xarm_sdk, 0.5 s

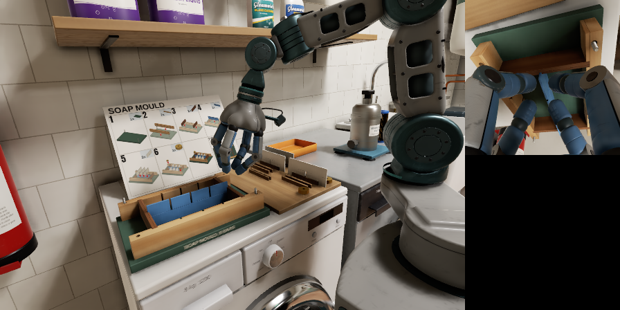R 467 129 120, 14 29 -95, -44 88 20, 27, tips 0 -23 157, 23 0 157, 0 23 158, -23 0 157. Base. Camera 7 466 327, 76 -57 -30, -61 -79 -7
arm.set_servo_cartesian([466.8, 128.9, 119.9, 167.8, 14.6, -156.7])
arm.set_gripper_position(143)
arm.move_thumb(0.0, -22.9, 157.2)
arm.move_index(22.9, 0.0, 157.4)
arm.move_middle(0.0, 23.0, 157.7)
arm.move_ring(-23.3, 0.0, 157.5)
base.move(0.0, 0.0, 0.0)

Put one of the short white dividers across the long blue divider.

arm.set_servo_cartesian([426.9, 3.6, 120.4, 167.1, 15.2, -194.8])
arm.set_gripper_position(142)
arm.move_index(23.7, 0.0, 157.0)
arm.move_middle(0.0, 22.9, 157.7)
arm.move_ring(-23.6, 0.0, 157.4)
